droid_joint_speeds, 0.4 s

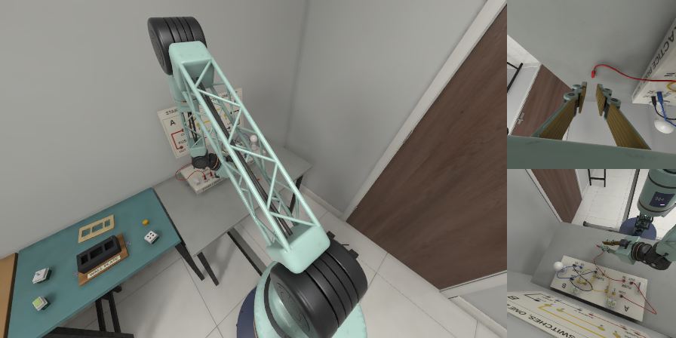R joints 5 56 116 -70 53 -11, 617 -310 883, -25 -74 -63, 95 -32 -1, 26. Torso joints 197. Base. Camera 43 157 1631, 55 -47 -69, -65 -76 0

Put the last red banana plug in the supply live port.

[0.02, 0.05, -0.02, -0.03, 0.01, 0.02, 0.85, 0.000, 0.000, 0.000, 0.000]
